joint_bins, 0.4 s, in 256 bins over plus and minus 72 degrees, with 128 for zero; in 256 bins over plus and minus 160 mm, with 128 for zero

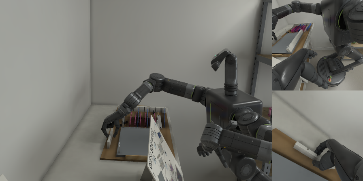R joints 109 30 -105 89 63 -68 78, 629 -133 44, 3 1 -100, 98 -19 3, 22, tips 15 28 125, 23 65 125, 7 65 126, -10 41 64, -22 39 56. L joints 66 92 -52 130 140 -83 -34, 210 260 96, -50 -8 -87, -15 99 0, 96, tips 15 12 123, 21 -106 124, 4 -106 125, -13 -107 122, -28 -104 102. Torso joints 209. Base. Camera 740 1249 659, -17 -95 -25, -99 16 4

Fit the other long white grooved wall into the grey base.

131 128 130 128 131 125 125 58 128 128 128 128 128 128 128 128 128 128 128 130 128 128 130 128 128 128 128 128 128 128 255 128 128 128 128 128 128 128 128 128 128 128 128 128 128 128 128 128 128 128
